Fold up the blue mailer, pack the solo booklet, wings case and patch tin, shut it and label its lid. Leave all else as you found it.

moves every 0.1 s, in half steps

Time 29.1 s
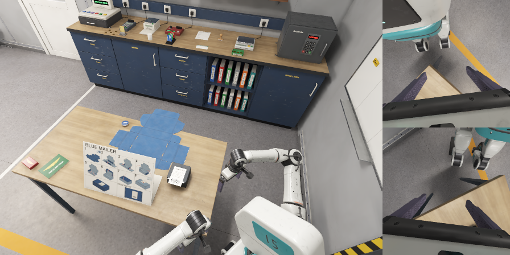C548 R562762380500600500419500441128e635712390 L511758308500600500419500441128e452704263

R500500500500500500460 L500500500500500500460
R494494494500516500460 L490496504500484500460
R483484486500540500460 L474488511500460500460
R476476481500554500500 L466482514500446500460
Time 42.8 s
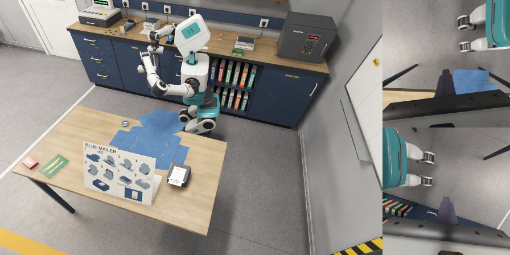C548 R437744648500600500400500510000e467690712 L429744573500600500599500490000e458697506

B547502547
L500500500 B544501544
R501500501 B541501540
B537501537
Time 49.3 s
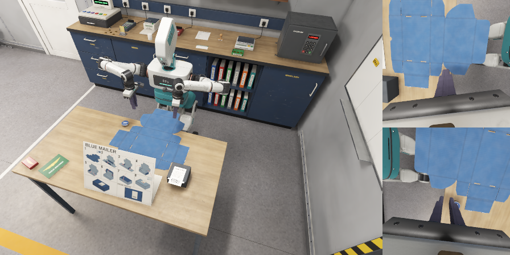C548 R406753521500600500474500403030e355697575 L479751495486599493503508600000e561700517

R424562470500492500540 L430546442487446535540
R427568470499492501538 L430546442488446534540e497514491
R430576473499492501500 L430548442488446534540
R438574476499492501500e480532511 L429548441487446535540
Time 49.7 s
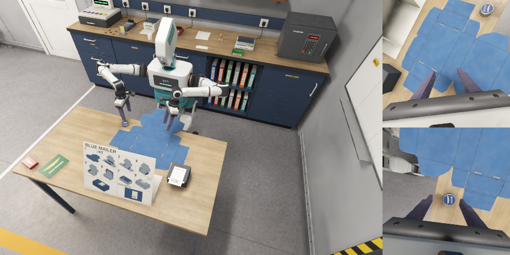C548 R390768515500600500480500402086e348707577 L464761483469592475461512591080e559704514

R463548485 L427548442487446535540
R487516496 L429548444488448534528
L429548444488448534500
L434544447487450532500
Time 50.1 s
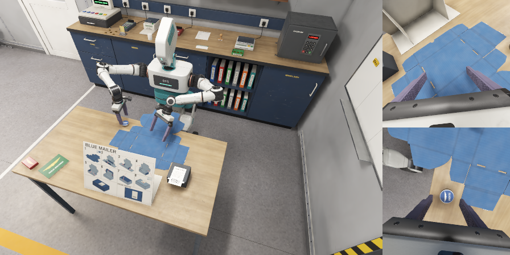C548 R386774513500600500482500402086e347709578 L449772470462580453427505568128e549708509

L458526468491468522500
L483506488
hold
L500500500
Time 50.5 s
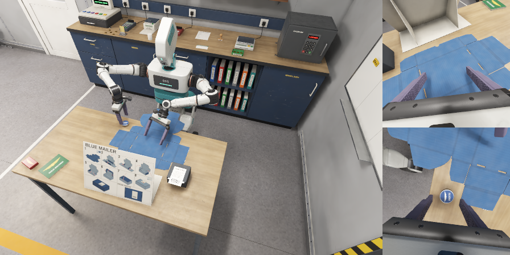C548 R386774513500600500482500402086e347709578 L444775466462574445418500557128e543711506

R501504499
R501528499
R499552499
R497558500
